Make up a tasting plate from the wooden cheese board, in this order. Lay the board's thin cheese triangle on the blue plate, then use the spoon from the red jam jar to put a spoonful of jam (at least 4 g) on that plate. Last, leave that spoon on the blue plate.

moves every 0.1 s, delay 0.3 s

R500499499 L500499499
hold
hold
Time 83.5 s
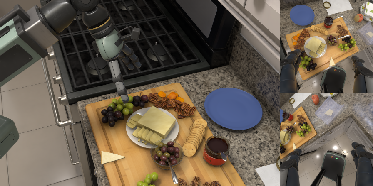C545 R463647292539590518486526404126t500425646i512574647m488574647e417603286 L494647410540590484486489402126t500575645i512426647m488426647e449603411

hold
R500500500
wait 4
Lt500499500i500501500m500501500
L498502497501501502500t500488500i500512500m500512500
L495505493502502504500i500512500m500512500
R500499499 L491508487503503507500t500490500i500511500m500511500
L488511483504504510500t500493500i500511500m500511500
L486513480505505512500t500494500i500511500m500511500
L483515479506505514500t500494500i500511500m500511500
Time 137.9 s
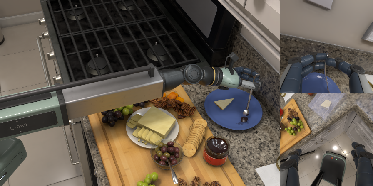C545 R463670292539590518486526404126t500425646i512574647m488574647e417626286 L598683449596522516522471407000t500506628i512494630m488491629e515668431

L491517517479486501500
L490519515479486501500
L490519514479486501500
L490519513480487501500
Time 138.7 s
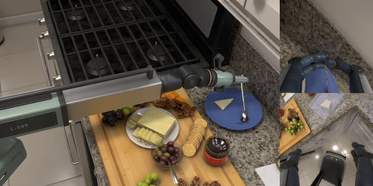C545 R463670292539590518486526404126t500425646i512574647m488574647e417626286 L592695461589535531546435439000t500506628i512494630m488491629e514672433

hold
hold
hold
hold
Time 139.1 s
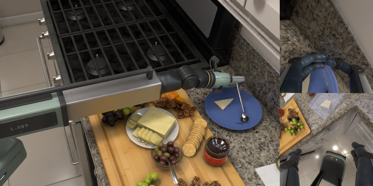C545 R463670292539590518486526404126t500425646i512574647m488574647e417626286 L590698462586539533551430450000t500506628i512494630m488491629e514673433

hold
hold
L500498499
hold
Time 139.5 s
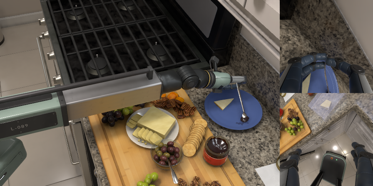C545 R463670292539590518486526404126t500425646i512574647m488574647e417626286 L590698462586539533551430450000t500506628i512494630m488491629e514673433

hold
L501494498503502500500
L502490497506504500500
L505485494511507500500
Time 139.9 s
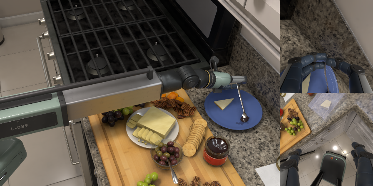C545 R463670292539590518486526404126t500425646i512574647m488574647e417626286 L590698462586539533551430450000t500506628i512494630m488491629e514673433

L507481492515510500500
L509477489518512500500
L509476488520513500500
L509476486521513500500
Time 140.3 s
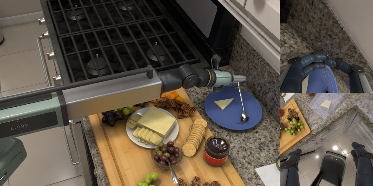C545 R463670292539590518486526404126t500425646i512574647m488574647e417626286 L592695461588536531548435440000t500506628i512494630m488491629e515671433

L508477485522513500500
L507478483522513500500
L507479482521513500500
L506480481521513500500
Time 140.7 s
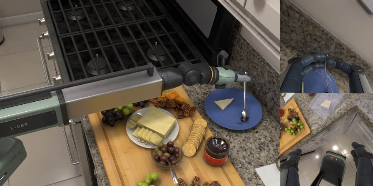C545 R463670292539590518486526404126t500425646i512574647m488574647e417626286 L595687457592530525538452421000t500506628i512494630m488491629e515668432

L506481480521513500500
L505482479522513500500
L504484478522514500500
L503487478521514501500
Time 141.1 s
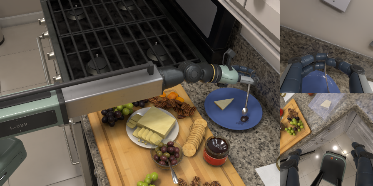C545 R463670292539590518486526404126t500425646i512574647m488574647e417626286 L597681451595525518525472407000t500506628i512494630m488491629e515665431

L502489478521514502500
L502491478521514502500
L502493478521514502500
L501496478521514503500
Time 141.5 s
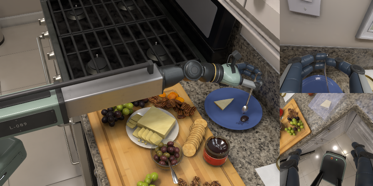C545 R463670292539590518486526404126t500425646i512574647m488574647e417626286 L598676443597522509510496401000t500506628i512494630m488491629e515663429

L500498479521514504500
L499501479520514504500
L498503480520514504500
L497505480520514504500
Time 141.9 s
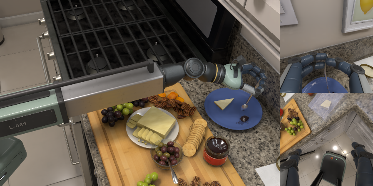C545 R463670292539590518486526404126t500425646i512574647m488574647e417626286 L599675436597524499494520402000t500506628i512494630m488491629e516661428

L497506480520514505500
L496507480520514505500
L495509481520514505500
L493510482520514505500
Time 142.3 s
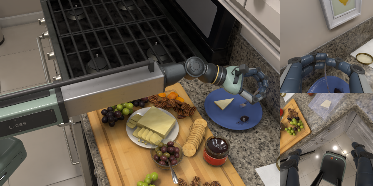C545 R463670292539590518486526404126t500425646i512574647m488574647e417626286 L598677429595529490478541411000t500506628i512494630m488491629e516660427

L492512483520515505500
L491513484520515506500
L491515485519515506500
L490516486519515506500
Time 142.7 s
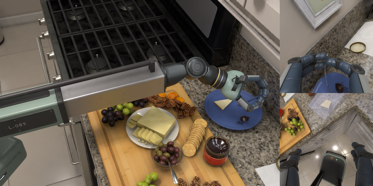C545 R463670292539590518486526404126t500425646i512574647m488574647e417626286 L596681423591538483463558427000t500506628i512494630m488491629e516659426

L489517487518515506500
L488518489518516507500
L487519490518516508500
L486520492518516508500
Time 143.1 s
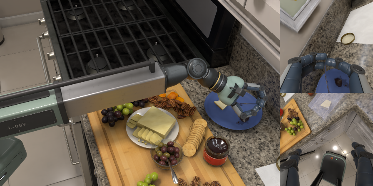C545 R463670292539590518486526404126t500425646i512574647m488574647e417626286 L593686419585547477448569449000t500506628i512494630m488491629e517658425

L485521493518516508500
L485522494518516508500
L485524495517516508500
L486526495517515509500
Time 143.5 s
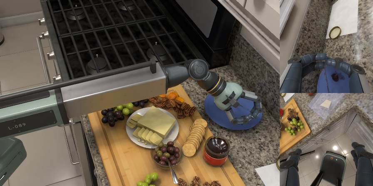C545 R463670292539590518486526404126t500425646i512574647m488574647e417626286 L588694416576559474435572474000t500506628i512494630m488491629e517658424

L487526496516513509500
L490523497513511508500
L493518498510508506500
L496511498
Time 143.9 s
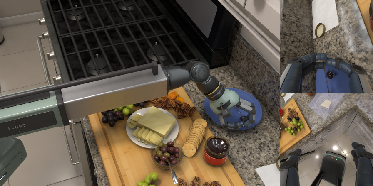C545 R463670292539590518486526404126t500425646i512574647m488574647e417626286 L583702415566571474427568500000t500506628i512494630m488491629e519660423

L498504498503502502500
L499500499
hold
hold
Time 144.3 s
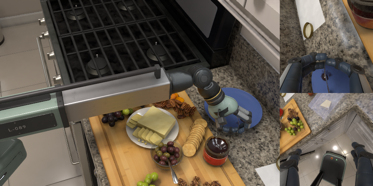C545 R463670292539590518486526404126t500425646i512574647m488574647e417626286 L581707414560576476424564511000t500506628i512494630m488491629e520661422

L501491499498498499500t500492495i500509495
L501481498495497497500
L502465497491494494500
L501454495487492492500
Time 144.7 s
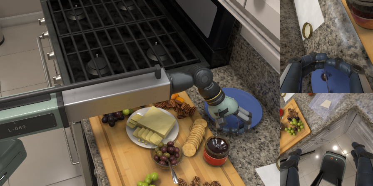C545 R463670292539590518486526404126t500425646i512574647m488574647e417626286 L581707414560576476423563510000t500506628i512493630m488491629e520661422

L498448488483491491500
L494449480481490491500
L490454472479490492500
L486458465479490492500
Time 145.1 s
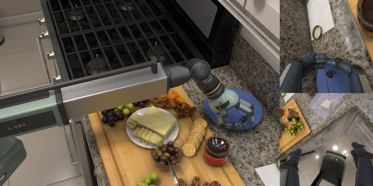C545 R463670292539590518486526404126t500425646i512574647m488574647e417626286 L582694412567568472428569496000t500506628i512493630m488491629e517654422

L483462463478490492500
L481464463478490492500
L480465464478490492500
L480466465479491492500
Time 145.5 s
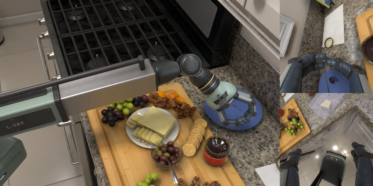C545 R463670292539590518486526404126t500425646i512574647m488574647e417626286 L578680402576555466436571471000t500506628i512493630m488491629e507649417

L479467465479491492500
L479468467479490492500
L478471468478490493500
L478476470479491493500
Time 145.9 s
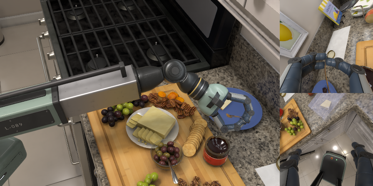C545 R463670292539590518486526404126t500425646i512574647m488574647e417626286 L572668391585539463447567448000t500506628i512493630m488491629e496648408

L480491473482494495500
L484507478485496497500
L489521484490498498500
L494527490494499499500
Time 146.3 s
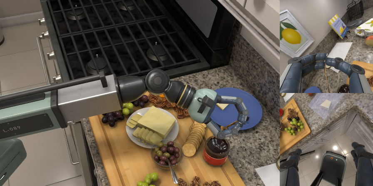C545 R463670292539590518486526404126t500425646i512574647m488574647e417626286 L565660381591524465458555428000t500506628i512493630m488491629e485649398

L497530494
L499530497
L499529498
L499528498502500500500
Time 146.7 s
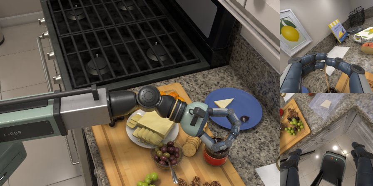C545 R463670292539590518486526404126t500425646i512574647m488574647e417626286 L562668377592519465460549423000t500506628i512493630m488491629e481658395

L499523496507500500500
L500516493513500500500
L500513490519500500500
L499512489523500499500
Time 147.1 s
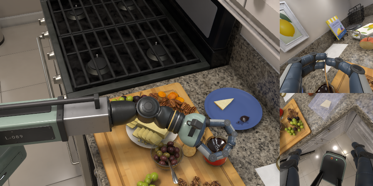C545 R463670292539590518486526404126t500425646i512574647m488574647e417626286 L562677376592520465460550423000t500506628i512493630m488491629e481665394

L499510488524500499500
L499508486525500499500
L499504485525500499500
L499501484525500499500
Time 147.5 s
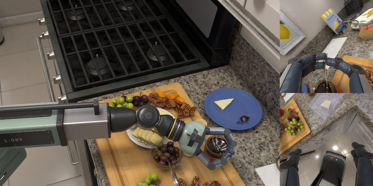C545 R463670292539590518486526404126t500425646i512574647m488574647e417626286 L562682373592526470461567437000t500506628i512493630m488491629e481666389

L499500485524500499500
L499498485524500499500i500510493m500508495
L500494486523500499500
L500490487521500499500
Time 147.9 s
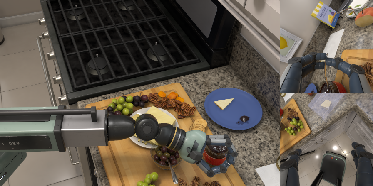C545 R463670292539590518486526404126t500425646i512574647m488574647e417626286 L561683369592532479462583459000t500506628i512493630m488492629e480664382

L500488489518500499500
L499490492513500499500
L499493495508500499500
hold
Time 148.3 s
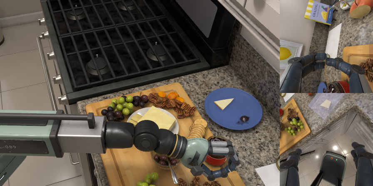C545 R463670292539590518486526404126t500425646i512574647m488574647e417626286 L561681365593535487463591480000t500506628i512493630m488491629e480661374

L500498499
hold
hold
hold
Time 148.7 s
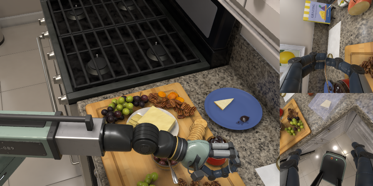C545 R463670292539590518486526404126t500425646i512574647m488574647e417626286 L561680364593535489464592486000t500506628i512493630m488491629e479660372

hold
L500500500
hold
hold
